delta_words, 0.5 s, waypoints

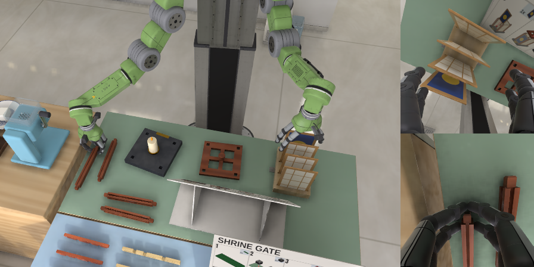R -435 1235 840, 0 100 0, 97 0 -23, 0, tips 18 -6 147, 18 7 147, -18 17 147, -18 -17 146. L 356 1019 724, 0 100 0, -97 0 -23, 126, tips 18 74 147, 18 -74 147, -18 -74 147, -18 74 147. Base. Camera 2031, 0 80 59, 100 0 0

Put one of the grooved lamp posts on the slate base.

R left 1 up 17 near 1t500508495i500488493m500485494r500514495 L right 0 B500500500
